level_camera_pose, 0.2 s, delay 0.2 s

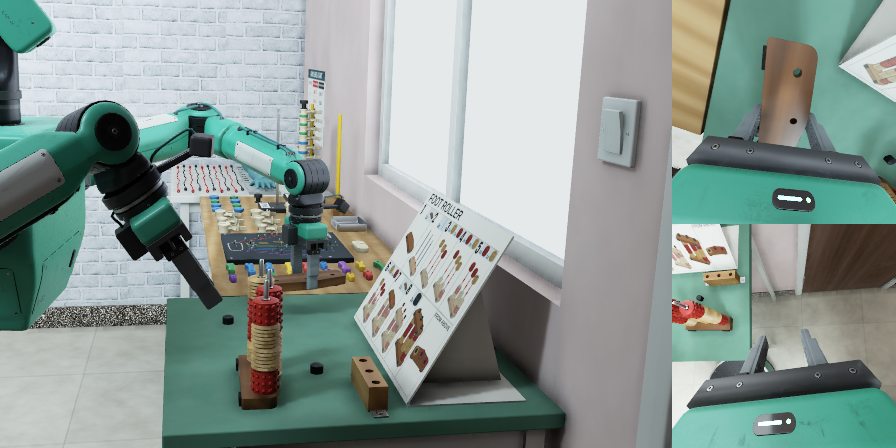R -142 270 914, 53 83 16, 30 0 -95, 49. L -51 451 1617, 0 100 1, 46 1 -89, 63. Camera 523, 1 20 98, 100 -3 0
R465568479553583516530500405049 L487613654500600501546501411063

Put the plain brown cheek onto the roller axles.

R465568478 L477603632499600500570501428053
